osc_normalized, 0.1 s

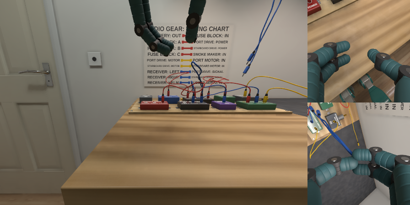R 595 -421 429, 54 -20 -82, 79 -20 57, 0, tips 0 -10 129, 12 0 130, -12 -2 129. L 383 -39 191, 33 -47 -82, -58 -79 21, 26, tips 0 22 146, 12 -21 147, -12 -21 147. Base. Head 0 13. Camera 191 0 124, 98 0 -22, 0 -100 0

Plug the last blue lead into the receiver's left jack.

[0.000, 0.000, 0.000, 0.000, 0.000, 0.000, 0.99, 0.000, 0.000, 0.000, 0.000, 0.000, 0.000, 0.000, 0.000, 0.000, 0.000, 0.000, 0.000, 0.000, 0.000, 0.000, 0.59, 0.000, 0.000, 0.000, 0.000, 0.000, 0.000, 0.000, 0.000, 0.000, 0.000, 0.000, 0.000, 0.000, 0.000]
